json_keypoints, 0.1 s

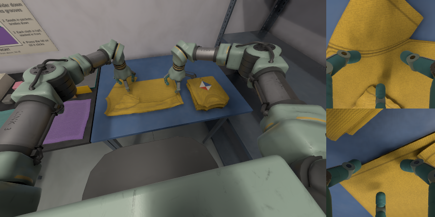R 613 -193 35, 17 1 -99, -50 86 -8, 69, tips 0 -43 147, 37 21 147, -37 21 146. L 682 92 35, 17 1 -98, 57 -81 9, 70, tips 0 43 147, 37 -22 146, -37 -22 147. Base. Head -12 54. Camera 99 -16 551, 56 -12 -82, -20 -98 0
{"right": {"points": [593.2, -194.0, 153.0, 635.9, -231.3, 38.3, 591.0, -154.7, 31.2], "thumb": [0.0, -42.7, 146.7], "index": [36.8, 21.5, 146.6], "middle": [-36.6, 21.3, 146.4]}, "left": {"points": [661.0, 91.0, 153.2, 707.5, 55.3, 39.2, 655.9, 128.7, 30.8], "thumb": [0.0, 42.9, 146.5], "index": [37.3, -21.5, 146.4], "middle": [-37.2, -21.7, 146.7]}, "base": [0.0, 0.0, 0.000], "head": [-0.202, 0.950]}

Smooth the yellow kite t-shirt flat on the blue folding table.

{"right": {"points": [601.6, -194.0, 171.4, 644.6, -231.6, 56.7, 599.5, -154.4, 49.5], "thumb": [0.0, -42.7, 146.8], "index": [37.1, 21.6, 146.6], "middle": [-36.9, 21.6, 146.5]}, "left": {"points": [674.0, 88.9, 170.6, 720.8, 53.2, 56.7, 669.2, 126.6, 48.1], "thumb": [0.0, 42.6, 146.6], "index": [37.6, -21.8, 146.4], "middle": [-37.3, -21.8, 146.8]}, "base": [0.0, -0.1, 0.000], "head": [-0.204, 0.950]}
